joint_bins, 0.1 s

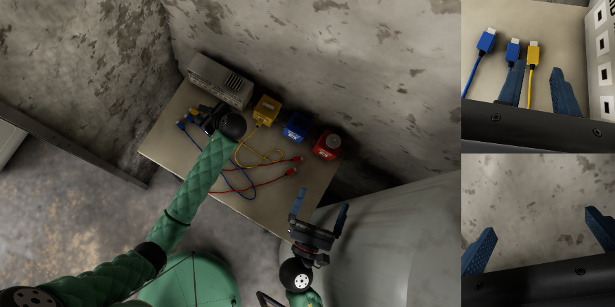R joints -5 38 -29 138 -54 -40 -96, 605 -183 372, 97 14 21, 18 -97 -17, 110. L joints 11 -7 -4 95 -47 -96 74, 733 273 59, 14 65 -75, 98 -20 1, 32. Torso joints 945. Base. Camera 415 -7 1380, 18 9 -98, 48 -88 0

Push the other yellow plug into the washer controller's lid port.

128 128 128 128 128 128 128 255 128 128 128 127 127 127 129 74 128 128 128 128
